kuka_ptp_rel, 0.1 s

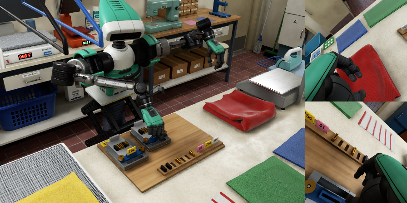R joints 130 49 -121 108 73 -62 70, 568 -185 88, -2 0 -100, 99 -10 -2, 22, tips 15 21 124, 15 74 125, 6 43 74, -10 40 65, -22 39 59. L joints 107 73 -62 113 82 -93 37, 482 303 264, 1 0 -100, -100 0 -1, 24, tips 15 -28 124, 24 -66 125, 7 -66 125, -10 -40 66, -22 -39 60. Torso joints 215. Base. Camera 1347 -924 870, -64 59 -49, 67 74 2

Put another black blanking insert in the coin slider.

R: PTP_REL {A1 -1.91, A2 -1.55, A3 0.91, A4 -5.46, A5 1.79, A6 1.60, A7 -4.28}
R: GRIP(22.3)
